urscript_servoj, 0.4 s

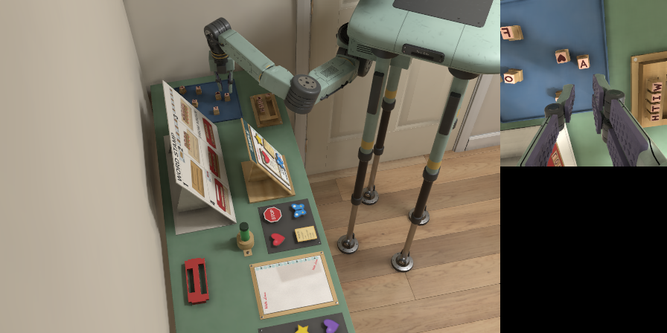R joints -86 106 77 106 70 98 40, 624 230 898, -1 -1 -100, -89 -45 1, 21. Torso joints 558. Base. Camera -167 1501 2316, 30 -54 -79, -90 -43 -5
servoj([-1.4982, 1.8583, 1.3486, 1.8423, 1.2179, 1.7026, 0.6996])
rq_move(210)
set_torso([0.558])
set_base([0.000, 0.000, 0.0000])

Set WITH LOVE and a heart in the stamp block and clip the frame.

servoj([-1.2771, 1.8245, 1.4540, 1.4707, 1.3298, 1.7108, 0.9845])
set_base([0.000, 0.000, -0.0001])
